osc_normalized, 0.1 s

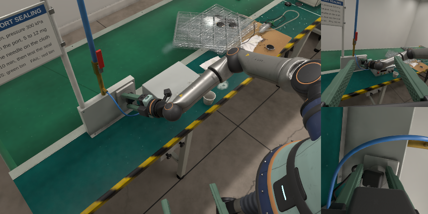R 579 -419 117, 77 -51 -39, 32 -23 92, 45. L 378 71 436, 25 -97 -7, -93 -26 26, 80. Camera 428 232 901, 2 -62 -78, -100 -4 1

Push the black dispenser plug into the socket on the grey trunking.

[0.004, -0.005, 0.006, 0.000, 0.000, 0.000, 0.12, 0.000, 0.000, 0.000, 0.000, 0.000, 0.000, -1.00]
